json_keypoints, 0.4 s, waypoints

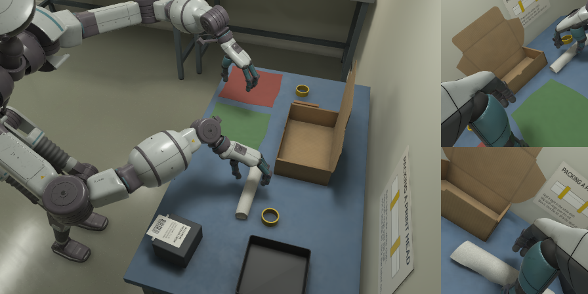R 962 -6 912, 18 -1 -98, 98 -1 18, 72, tips 22 12 153, 30 105 155, 6 105 155. L 814 351 1025, 0 -1 -100, -97 26 -1, 86, tips 22 -5 153, 30 -111 155, 6 -112 155. Base. Camera 1096 -807 1939, -20 65 -74, 96 29 0
{"right": {"points": [939.5, -4.7, 1029.6, 916.2, -4.9, 903.2, 1007.0, -6.2, 920.3], "thumb": [21.6, 11.8, 153.3], "index": [29.7, 104.5, 154.8], "middle": [5.9, 104.7, 154.6]}, "left": {"points": [813.9, 351.4, 1145.4, 762.9, 364.4, 1025.1, 865.8, 337.2, 1025.7], "thumb": [21.8, -4.8, 153.3], "index": [29.6, -111.3, 154.6], "middle": [5.9, -111.9, 154.7]}, "base": [0.0, 0.0, 0.000]}

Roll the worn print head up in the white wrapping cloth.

{"right": {"points": [939.6, -5.4, 995.9, 917.2, -5.5, 869.5, 1006.6, -6.8, 886.4], "thumb": [21.5, 12.8, 153.3], "index": [29.7, 103.5, 154.8], "middle": [5.8, 104.0, 154.6]}, "left": {"points": [813.7, 351.2, 1145.5, 762.8, 364.2, 1025.2, 865.5, 337.0, 1025.8], "thumb": [21.8, -4.6, 153.3], "index": [29.7, -111.1, 154.5], "middle": [5.8, -111.8, 154.7]}, "base": [0.1, 0.1, 0.000]}
